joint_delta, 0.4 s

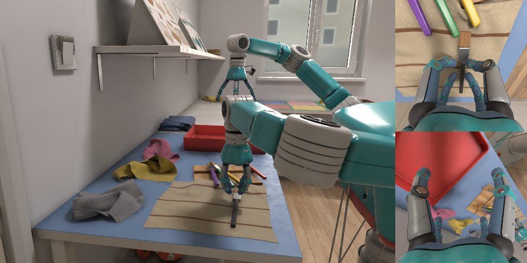R joints 142 68 -108 82 127 -98 -53, 505 -284 229, 0 0 -100, 0 100 0, 126, tips 0 -73 123, 72 0 123, 0 72 123, -72 0 123. L joints 104 52 -73 101 -78 92 -62, 482 141 46, 0 0 -100, -69 -72 0, 27, tips 0 20 123, 20 0 123, 0 -20 123, -20 0 123. Torso joints 198. Base. Camera 464 826 371, 17 -95 -24, -98 -18 0

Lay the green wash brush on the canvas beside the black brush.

R500500500499500499500500 L544421484413516505574501t500500500i500500500m500501500r501500500
